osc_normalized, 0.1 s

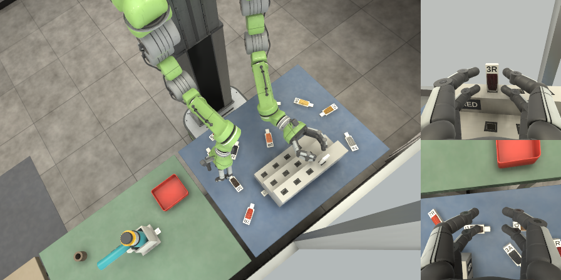R 436 -282 99, 9 -36 -93, -99 5 -12, 40, tips 18 -28 146, 18 28 147, -18 28 147, -18 -28 147. L 626 55 173, 99 10 3, 10 -99 -5, 40, tips 18 28 146, 18 -28 146, -18 -28 146, -18 28 146. Base. Camera 743 -358 1257, -35 11 -93, 59 80 -13

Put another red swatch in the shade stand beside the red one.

[-0.130, 0.071, -0.007, 0.075, 0.047, 0.017, 0.36, 0.000, 0.000, 0.000, 0.000, 0.000, 0.000, 0.000, 0.000, 0.000, 0.000, 0.000, 0.000, -0.037, 0.020, 0.013, 0.039, 0.042, 0.091, 0.36, 0.000, 0.000, 0.000, 0.000, 0.000, 0.000, 0.000, 0.000, 0.000, 0.000, 0.000, 0.000, 0.000, 0.000, 0.000]
